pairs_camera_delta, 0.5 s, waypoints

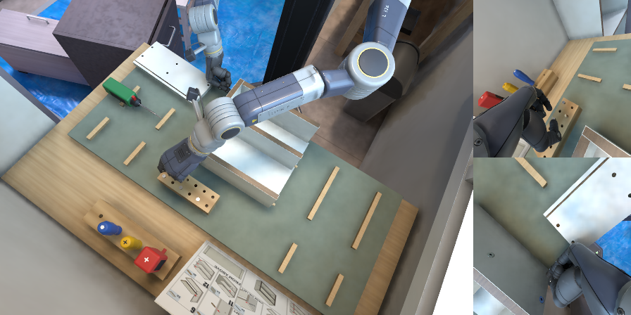R -19 -222 905, 69 63 35, -56 17 81, 0, tips 21 44 80, 17 46 124, 6 43 74, -10 40 67, -22 39 60. L -146 21 719, -7 31 95, 89 -41 20, 10, tips 17 -29 106, 17 -65 108, 6 -44 74, -10 -40 66, -21 -39 60. Base. Camera 840, 7 -35 -93

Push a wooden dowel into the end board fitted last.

R: position x=+0 y=+0 z=+0 rotation rx=-0.2 ry=-0.1 rz=-0.2 thumb thumb_x=+0 thumb_y=+0 thumb_z=+0 index index_x=-1 index_y=+1 index_z=+1 middle middle_x=+0 middle_y=+0 middle_z=+0 ring ring_x=+0 ring_y=+0 ring_z=+0 little little_x=+0 little_y=+0 little_z=+0 | L: position x=-20 y=+20 z=+46 rotation rx=-2.6 ry=+0.9 rz=+2.4 thumb thumb_x=+0 thumb_y=+0 thumb_z=+0 index index_x=+0 index_y=+0 index_z=+0 middle middle_x=+0 middle_y=+0 middle_z=+0 ring ring_x=+0 ring_y=+0 ring_z=+0 little little_x=+1 little_y=+0 little_z=-1 | base forward=+0 left=+0 turn_left=+0.0
